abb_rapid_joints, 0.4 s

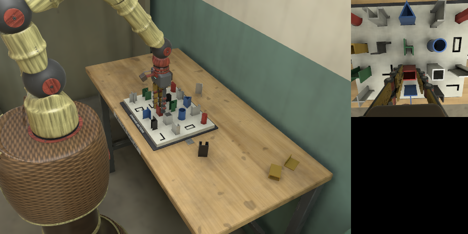R joints -15 -13 73 83 0 37 8, 466 118 64, 0 0 -100, 13 -99 0, 33. Torso joints 270. Base. Camera 70 -939 876, 32 72 -61, 93 -37 4
MoveAbsJ [-15.1,-13.1,72.9,82.8,-0.2,37.2,7.6], vmax, fine, tool0;
g_MoveTo 32.9;
Set_torso [270.2];
Set_base [0.0,0.0,0.0];

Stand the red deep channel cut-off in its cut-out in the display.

MoveAbsJ [-15.1,-13.1,73.0,82.8,-0.3,37.0,7.6], vmax, fine, tool0;
g_MoveTo 48.4;
